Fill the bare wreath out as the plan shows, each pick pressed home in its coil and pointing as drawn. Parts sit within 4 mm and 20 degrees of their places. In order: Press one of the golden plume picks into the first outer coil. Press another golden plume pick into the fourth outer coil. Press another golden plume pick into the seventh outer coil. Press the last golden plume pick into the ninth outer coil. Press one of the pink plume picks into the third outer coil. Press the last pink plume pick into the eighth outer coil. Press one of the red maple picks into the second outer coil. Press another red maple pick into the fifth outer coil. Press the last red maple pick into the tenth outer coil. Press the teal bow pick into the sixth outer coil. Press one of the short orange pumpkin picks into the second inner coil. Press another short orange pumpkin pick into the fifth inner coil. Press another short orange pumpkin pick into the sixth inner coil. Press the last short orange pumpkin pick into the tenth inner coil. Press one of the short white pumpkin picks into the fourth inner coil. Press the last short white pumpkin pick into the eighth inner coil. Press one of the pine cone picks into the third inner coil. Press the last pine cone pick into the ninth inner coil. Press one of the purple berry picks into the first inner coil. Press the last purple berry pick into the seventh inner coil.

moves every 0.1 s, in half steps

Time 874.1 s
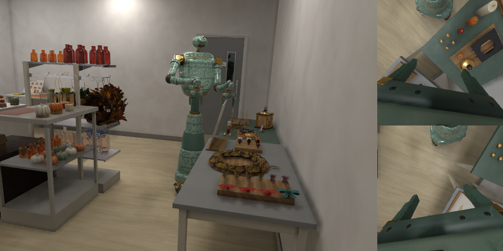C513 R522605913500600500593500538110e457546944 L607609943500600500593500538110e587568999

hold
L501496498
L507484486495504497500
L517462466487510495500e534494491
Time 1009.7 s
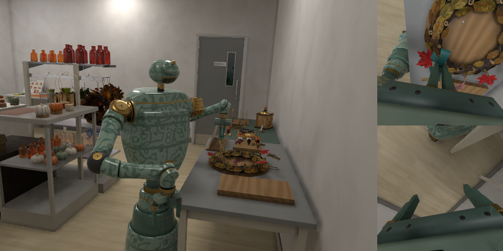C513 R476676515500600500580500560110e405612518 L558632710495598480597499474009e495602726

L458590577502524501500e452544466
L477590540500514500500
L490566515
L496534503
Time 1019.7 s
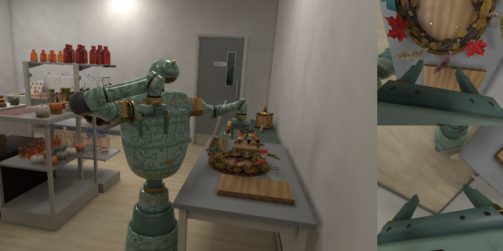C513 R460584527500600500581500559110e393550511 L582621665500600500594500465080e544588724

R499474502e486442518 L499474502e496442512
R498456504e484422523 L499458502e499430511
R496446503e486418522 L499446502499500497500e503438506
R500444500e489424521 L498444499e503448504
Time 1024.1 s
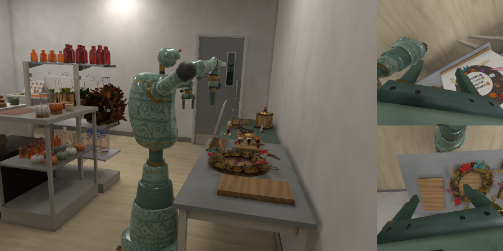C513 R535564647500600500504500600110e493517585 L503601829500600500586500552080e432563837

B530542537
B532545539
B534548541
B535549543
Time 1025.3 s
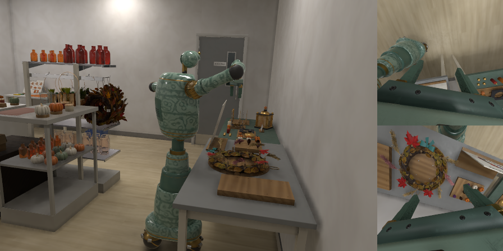C513 R587564748500600500467500595110e570517673 L491601905500600500561500579080e423563887

B530543537
B528540535
B526536532
B523532528
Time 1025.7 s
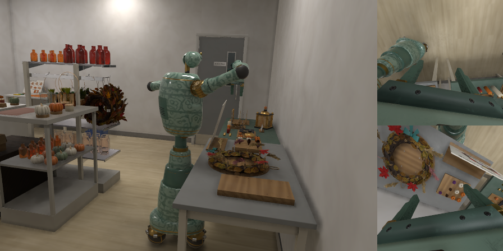C513 R594564778500600500458500591110e584517703 L483601925501600500553500585080e417563900

B520528524
B517523520
B514519517
B511514513
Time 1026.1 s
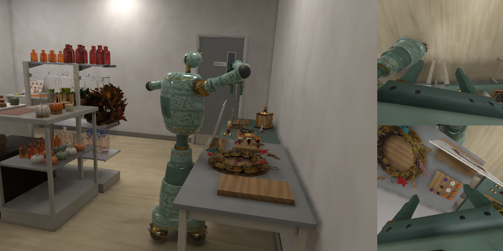C513 R596564795500600500453500588110e592517721 L477601935501600500548500588080e412563907

B507509508
B504504504
hold
hold
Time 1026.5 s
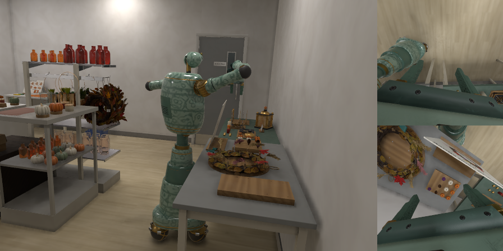C513 R597564798500600500452500588110e594517726 L476601937500600500547500588080e411563909

hold
hold
R518522509502506496500
R539546516505512491500
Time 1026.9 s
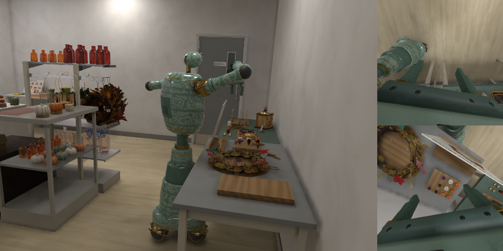C513 R599567799502600501455500589110e595518726 L476601937501600500547500588080e411563909

R562572523506520488500
R577588529506524483500
R582600533507526481500
R582602533508526480460
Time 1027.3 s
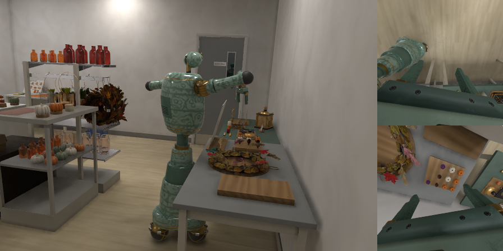C513 R615585805513599504470500595110e600527730 L476601937500600500547500588080e411563909

R582602533507526479460
R583604532507526479460
R581604531504526479486
R579604530504526479500
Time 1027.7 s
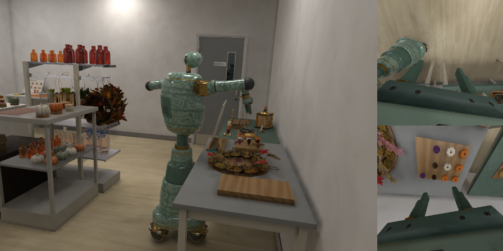C513 R632607811528596502489501599058e605538738 L476601937500600500547500588080e411563909

R577606529502526479500
R575608525502524479500
R570610525501522480500
R563614521502520483500
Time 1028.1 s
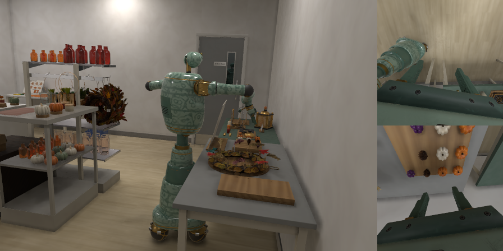C513 R647630817540592497506501600058e608551751 L476601937500600500547500588080e411563909

R553618519500516487500
R542616515499512488500
R526598511500508491500
R513574505501504494500
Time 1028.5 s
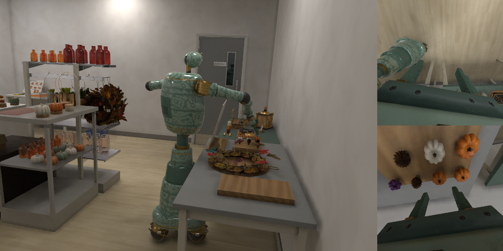C513 R654652819545589493514501599058e606567763 L476601937500600500547500588080e411563909

R504540502
hold
hold
hold
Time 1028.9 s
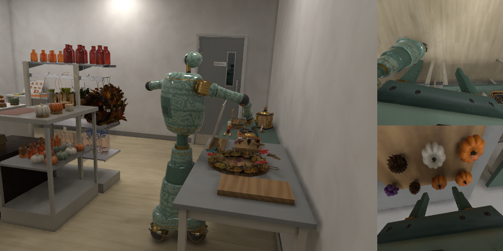C513 R654655819546588493514500599058e605570765 L476601937500600500547500588080e411563909

R505522498e495508509
R511544497502500501500e491524518
R513554497e486534522
R513548497e485532521
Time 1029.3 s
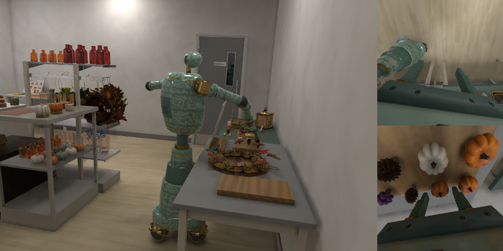C513 R657664819546589494514500599058e603574768 L476601937500600500547500588080e411563909

R510536498501500498500
R507524499
R503512499
hold
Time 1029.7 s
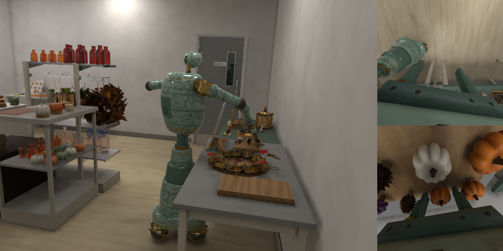C513 R658668819546588494514499599058e601579771 L476601937500600500547500588080e411563909

hold
hold
R501498498500500500478
hold
hold
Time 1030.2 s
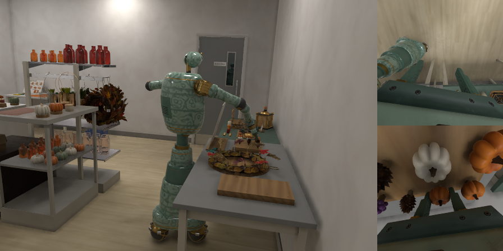C513 R658668819546588494514499599042e601579771 L476601937500600500547500588080e411563909

hold
R500494500500500500490
R500468500500500500490
R498434499500500500490
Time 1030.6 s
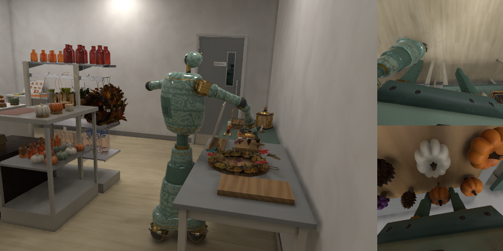C513 R658664819546588494514499599042e602577770 L476601937500600500547500588080e411563909

R497400492
R492382480e528420442
R480390447
R469412412499502502500
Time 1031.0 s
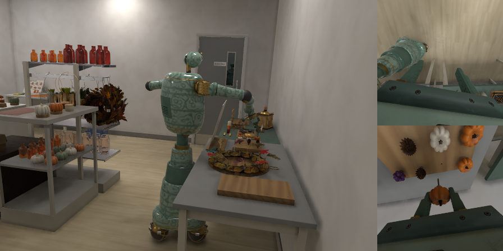C513 R655642812547588495514499599042e607562757 L476601937500600500547500588080e411563909

R460446385
R457470374500504500500
R455488369498504499500
R455496369
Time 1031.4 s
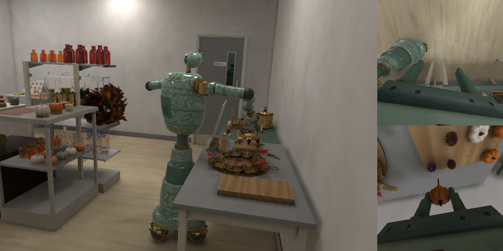C513 R646636786547588494515499599042e604556730 L476601937501600500547500588080e411563909

R454500366
R454500368499502502500
R453500365
R454500368498504499500
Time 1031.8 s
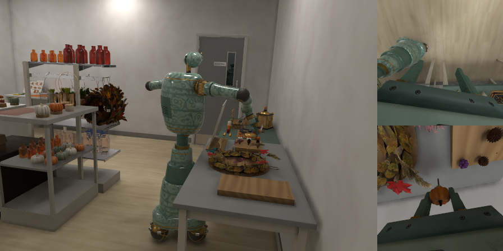C513 R637636758546588493516499599042e590555705 L476601937501600500547500588080e411563909

R453500370
R454500371
R454500368499502502500
R453500370e374498435 Le502500501
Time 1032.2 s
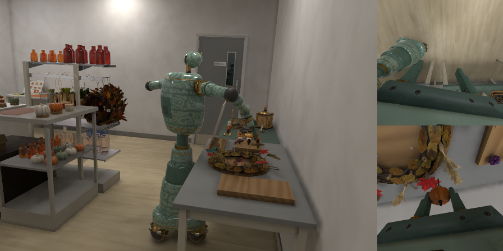C513 R627635731546588492518500598042e567554686 L476601937501600500547500588080e411563909

R454500371500502500500e369500448
R455500373e375494463
R455500369498504499500e387484475
R455500369e399478486
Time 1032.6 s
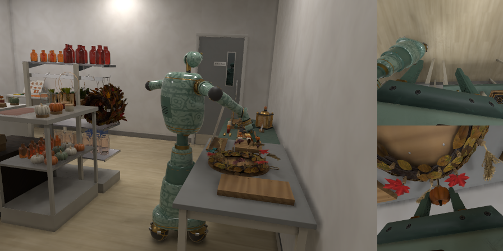C513 R618635704546588491520500598042e541552677 L476601937501600500547500588080e411563909

R454502371e409478493
R455508373500502500500e433474499
R461532383e462484500
R466560399498502499500e491504500
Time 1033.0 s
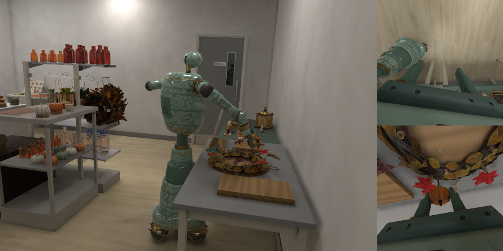C513 R609640679546588491521499598042e527547677 L476601937501600500547500588080e411563909

R479572437e512522499
R490564472e516530499
R498538495499500502500e513528500
R500514500
